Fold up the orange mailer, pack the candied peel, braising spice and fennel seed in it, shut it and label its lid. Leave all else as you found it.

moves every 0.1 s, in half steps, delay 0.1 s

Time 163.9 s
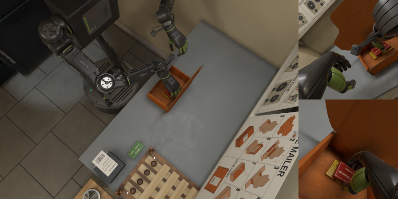C572 R540791363500600500578500438048t515515624i521577626m504577625r488578622l473573609e451731345 L544757408510599493425512565036t515479624i521427626m504427625r488427622l472425610e534725503

L499498499
Rt500511499i499494499m500497500r500499500
Rt500504500i500498500m500499500
Rt500499500i500501500m500501500r500501500l500501500 L497498500
Rt500497500i500503500m500503500r500503500l500504500
Rt500495500i500505500m500505500r500506500l500506500
Rt500492500i500509500m500508500r500509500l500512500
Rt500495500i500507500l500510500
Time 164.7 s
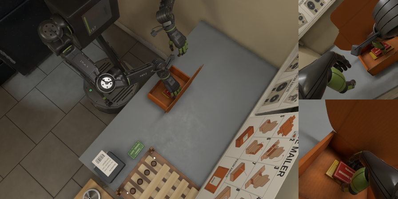C572 R540791363500600500578500438054t515511624i521580626m504581625r488581622l473577609e451731345 L544757408510599493425512565036t515479624i521427626m504427625r488427622l472425610e534725502

hold
Rr500501500
Rl500501500
R496490502
R496458502l500501500
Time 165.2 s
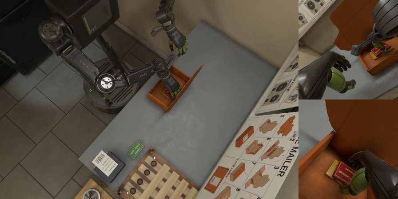C572 R540791363500600500578500438066t514506624i521587626m504587625r488588622l473587609e451731345 L544757408510599493425512565036t515479624i521427626m504427625r488427622l472425610e534725502

R492422500l500502500
R476396497e494456465
R455394484e476454449
R432428447e447470433
